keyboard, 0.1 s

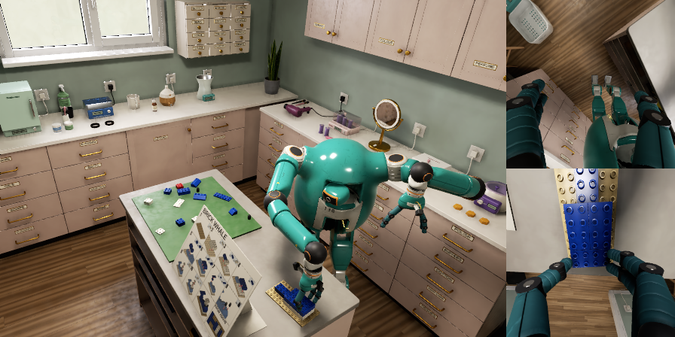R 242 1040 869, 0 100 1, 76 -1 65, 50, tips 0 -36 147, 12 32 148, -12 31 148. L 607 840 1067, 0 100 0, -100 0 8, 126, tips 0 75 145, 12 -74 147, -12 -74 147. Base. Camera 1105, 3 50 86, 100 -5 0

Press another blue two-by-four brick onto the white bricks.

R> r5 s1 x3 index 0 -4 0 middle 0 -2 0
